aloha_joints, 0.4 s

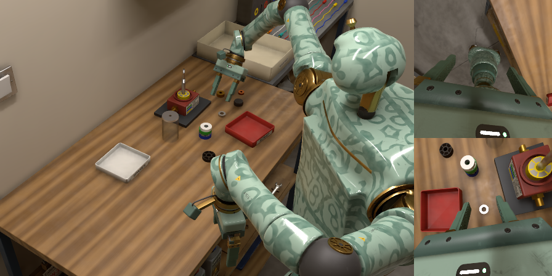R joints 26 113 -86 79 -12 68 -151, 213 -641 89, 43 40 -81, 69 -72 0, 54. L joints 123 31 -106 115 138 -94 108, 399 101 237, 0 0 -100, 0 -100 0, 110. Torso joints 334. Base. Camera 628 762 1118, -20 -74 -64, -97 22 4
[2.154, 0.533, -1.855, 2.015, 2.410, -1.644, 1.885, 1.00, 0.451, 1.967, -1.505, 1.377, -0.207, 1.182, -2.630, 0.49, 0.334, 0.000, 0.000, 0.000]

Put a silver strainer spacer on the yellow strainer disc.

[2.154, 0.534, -1.855, 2.017, 2.409, -1.644, 1.885, 1.00, 0.477, 1.853, -1.589, 1.305, -0.183, 1.164, -2.726, 0.49, 0.334, 0.000, 0.000, 0.000]
